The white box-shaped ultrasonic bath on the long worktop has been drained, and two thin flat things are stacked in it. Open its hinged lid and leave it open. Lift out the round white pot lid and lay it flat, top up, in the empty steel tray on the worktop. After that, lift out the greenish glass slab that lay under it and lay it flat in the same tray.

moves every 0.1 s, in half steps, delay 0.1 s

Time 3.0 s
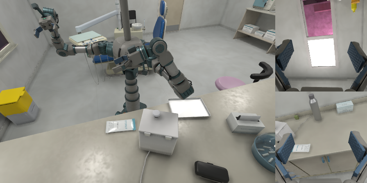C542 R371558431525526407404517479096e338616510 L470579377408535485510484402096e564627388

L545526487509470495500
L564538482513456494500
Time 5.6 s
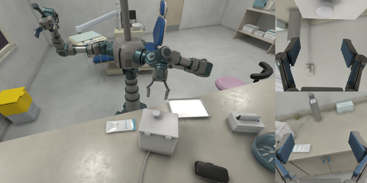C542 R371558431525526407404517479096e338616509 L520613359483567428597500477075e598612419

L506556483496496501500
L505564479496498503489
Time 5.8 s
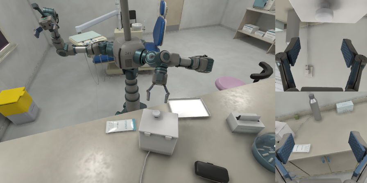C542 R371558431525526407404517479096e338616509 L520619357484566426598500479075e600608424

L503562477
L499550480498500500500
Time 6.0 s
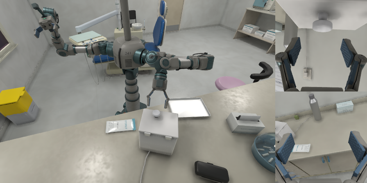C542 R371558431525526407404517479096e338616509 L521626354484565426598500479069e601605427

L498538484
L498528488
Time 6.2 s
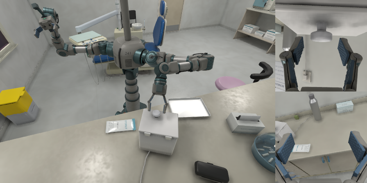C542 R371558431525526407404517479096e338616509 L520631352484565425598500479064e601604427

L499512494
L500502500
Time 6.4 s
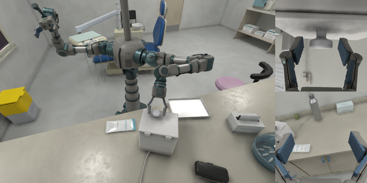C542 R371558431525526407404517479096e338616509 L520634351484565425598500479064e601605426

hold
L501498504500500500472
hold
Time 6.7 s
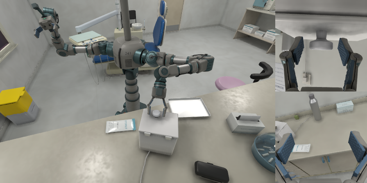C542 R371558431525526407404517479096e338616509 L520634351484565425598500479064e601605426

hold
hold
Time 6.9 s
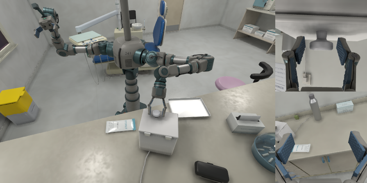C542 R371558431525526407404517479096e338616509 L520634351484565425598500479052e601605426

L500496502
hold
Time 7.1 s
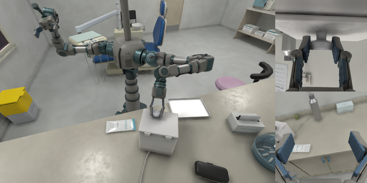C542 R371558431525526407404517479096e338616509 L520634351484565425598500479039e601605426

hold
L500496502498500500500
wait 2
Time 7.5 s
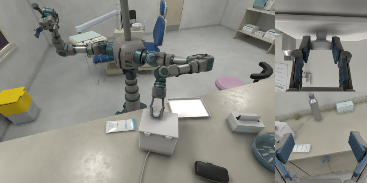C542 R371558431525526407404517479096e338616509 L520634351484564425598500479039e601605426

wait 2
L499480494508500499500
L496462484517500495500
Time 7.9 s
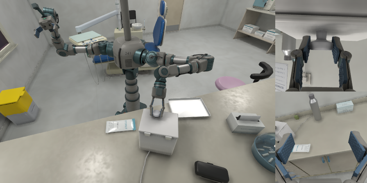C542 R371558431525526407404517479096e338616509 L520634351484564425598500479039e601605426

L494454477525500494500
L493454469528500496500
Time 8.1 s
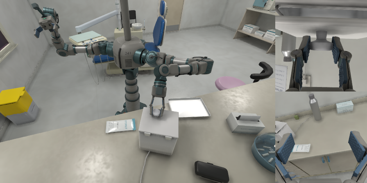C542 R371558431525526407404517479096e338616510 L520631349485569430598500479039e599611420

L492458463528500496500e401570394
L492460459528500496500e412516416
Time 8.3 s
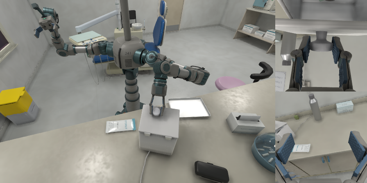C542 R371558431525526407404517479096e338616509 L519626346487577438598500479039e590623408

L491466453530500495500e423484433
L491472451528500496500e429470444
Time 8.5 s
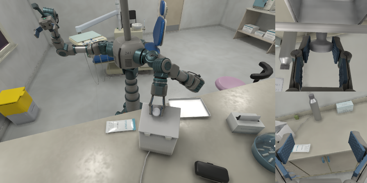C542 R371558431525526407404517479096e338616510 L518621342489584446598500479039e581626399

L490480447527500494500e437460455
L490486445527500494500e444444464
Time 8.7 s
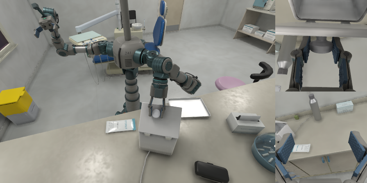C542 R371558431525526407404517479096e338616510 L517618337490590456598500479039e573622393

Re501500494 L491494443528498496500e447438472
Re501500494 L491500441528498496500e442440475
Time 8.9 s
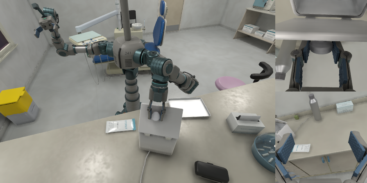C542 R371558432525526407404517479096e338616509 L516616331493594467598500479039e567616389

L491508441527498494500e432440478
L492512445525498494500e419448476
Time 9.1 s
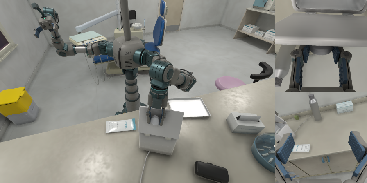C542 R371558431525526407404517479096e338616509 L514615325495597478598501479039e560609386

L495516454519498495500e427460483
L499514468516498496500e433472488
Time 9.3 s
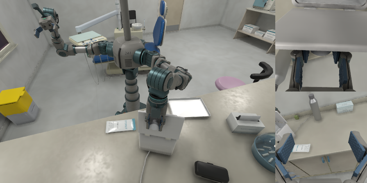C542 R371558431525526407404517479096e338616509 L513616319497599489598501479039e552603384

L502508486e461486494
L506504497
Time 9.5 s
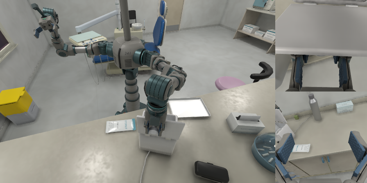C542 R370558431525526407404517479096e338616509 L512617315498600495598501479039e545600383

L506502501
L507502503500500500500
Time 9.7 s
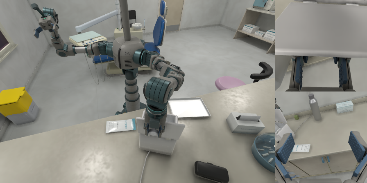C542 R370558431525526407404517479096e338616509 L512618315499600496598500479039e544599383

hold
L506502501500500500521
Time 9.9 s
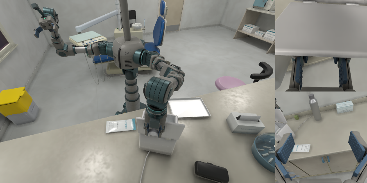C542 R370558431525526407404517479096e338616509 L512618315499600496598500479039e544599383

hold
hold
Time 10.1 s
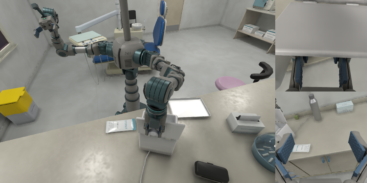C542 R370558431525526407404517479096e338616509 L512618314499600495598500479042e544599383

hold
L501496504
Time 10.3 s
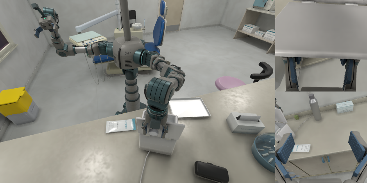C542 R371558431525526407404517479096e338616509 L512618314499600496598500479060e544599383

L500484502492500501500
L500470500482500503500e521488507
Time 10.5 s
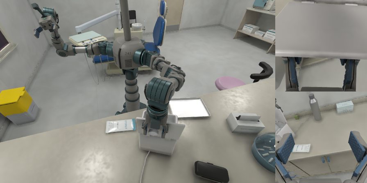C542 R371558431525526407404517479096e338616509 L512618314499600495598500479060e544599383

L500458498473500506500e539486514
L500448498469500507500e539492516
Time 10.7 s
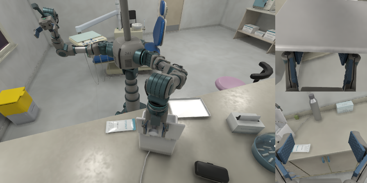C542 R371558431525526407404517479096e338616509 L512614314497599487598500479060e547598384

L500444500467500507500
L500444502467500507500
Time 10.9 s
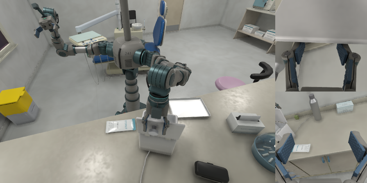C542 R371558431525526407404517479096e338616509 L512609313495597475598500479060e552597385

L503446508467500507500
L507448521467500507500
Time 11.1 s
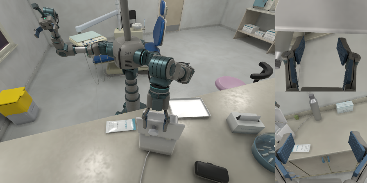C542 R371558431525526407404517479096e338616509 L512603313492592462598500479060e556597387

L520464550471500506500
L530480574477500506500
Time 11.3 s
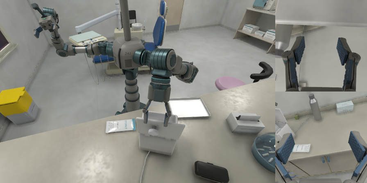C542 R371558431525526407404517479096e338616509 L513598316490587451598500480060e562598389

L538492587483500505500
L536500592486502504513
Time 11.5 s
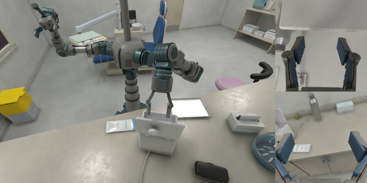C542 R371558431525526407404517479096e338616509 L517597325489582443598500480060e571601394

L530518591490502503500
L523530584494500503520
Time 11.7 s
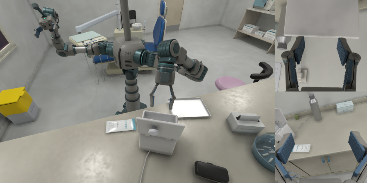C542 R371558431525526407404517479096e338616509 L521597335487578439598500479064e580604399

L516532566
R498498502 L509524547
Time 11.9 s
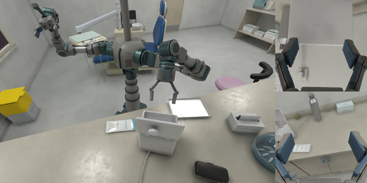C542 R371558431525526407404517479096e338616509 L523601343487576436598500480080e587608405

L504514524502500500500
L501504508
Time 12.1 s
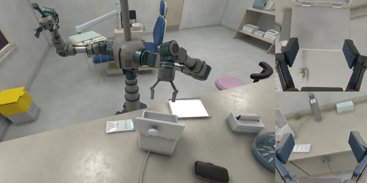C542 R371558431525526407404517479096e338616509 L524603347487576437598500480080e590609409

hold
hold
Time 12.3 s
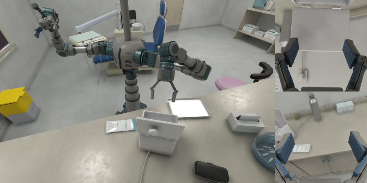C542 R371558431525526407404517479096e338616509 L524604347487576437598500480080e591610409

L499502504504520485500
L499510504508542471500
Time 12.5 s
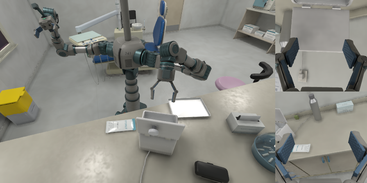C542 R371558431525526407404517479096e338616509 L524604347487577437598499478080e590610409

L500516502510556460500
L500520500513566453500
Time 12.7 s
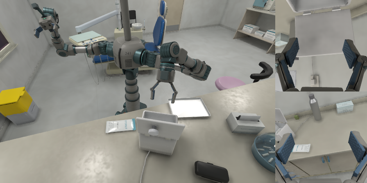C542 R371558431525526407404517479096e338616509 L524606347486581443591487460080e590610408

L498520500513572453500
L498522502514574457500e481490483
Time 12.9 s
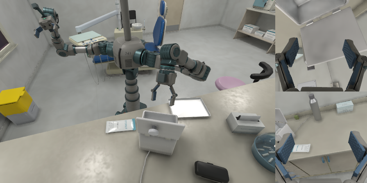C542 R371558431525526407404517479096e338616509 L524608347487586450574475438080e588609407

L498522502514576461500e481490483
L500522502515576463500e481492483
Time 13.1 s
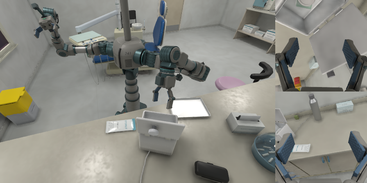C542 R371558431525526407404517479096e338616509 L524611347489590459549469419080e587608405

L500526502515578465500
L500526502516580469500
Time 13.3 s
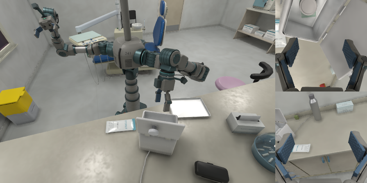C542 R371558431525526407404517479096e338616509 L524614347491594467519469407080e585608403

L498530502516582473500
L498530500517584477500
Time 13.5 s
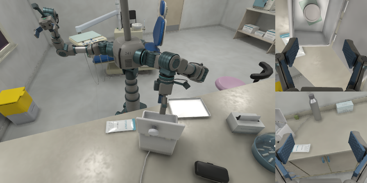C542 R371558431525526407404517479096e338616509 L524617346493597476487475404080e583608402

L500532500517584481500
L500536500516586483496
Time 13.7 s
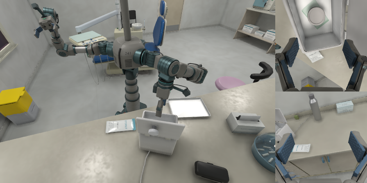C542 R371558431525526407404517479096e338616509 L524621346495599484456484412080e581608400

L498546498514588488500
L497554496513586490500
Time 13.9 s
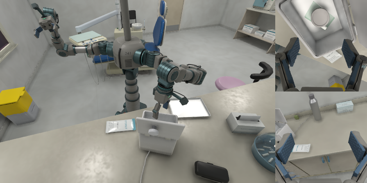C542 R371558431525526407404517479096e338616509 L524626346497600492429492430076e579609398

L497552496509572493500
L500540498505552495500
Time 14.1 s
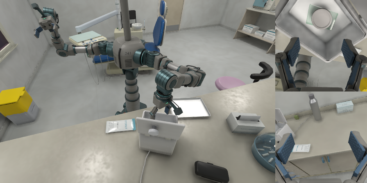C542 R371558431525526407404517479096e338616509 L523632345499600498411498455076e578610397

L500520500502528498500e498500500
L500504502500510500500
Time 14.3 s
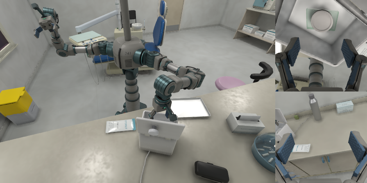C542 R371558431525526407404517479096e338616509 L523637344500600500404500471076e578612397

hold
hold
